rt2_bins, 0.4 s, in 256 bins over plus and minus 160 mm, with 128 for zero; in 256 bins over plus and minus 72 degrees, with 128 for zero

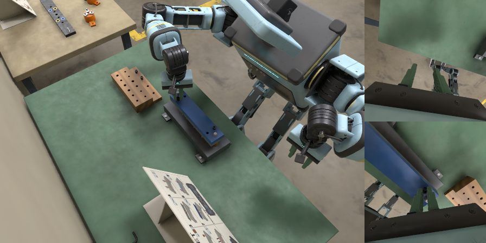R 472 -144 134, 0 0 -100, 81 -59 0, 11. L 371 333 173, 0 1 -100, 0 -100 -1, 42. Base. Camera 916 437 1028, -35 -44 -82, -76 65 -3

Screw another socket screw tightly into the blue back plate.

0 128 129 124 128 128 128 255 128 128 128 128 128 128 157 128 128 128
